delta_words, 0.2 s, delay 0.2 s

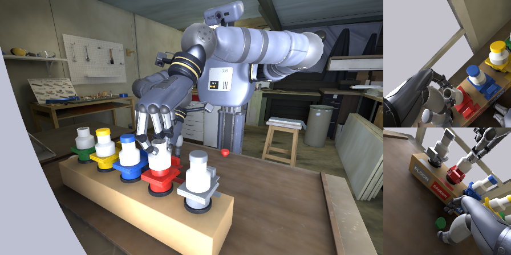R -58 265 468, 0 100 -1, -36 -1 -93, 54, tips 15 12 125, 24 81 126, 6 81 126, -10 40 66, -22 39 59. L -66 134 320, 0 100 -1, 66 1 75, 20, tips 17 -26 124, 24 -60 126, 7 -61 125, -10 -43 56, -22 -42 50. Base. Camera 321, 0 29 96, 100 0 0

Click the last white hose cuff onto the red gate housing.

R right 0 open 1t500500500i500501500m500500500r500500499l500500499 L down 10 close 15t504464485i496520492m499516492r500500500l501501501 B500500500
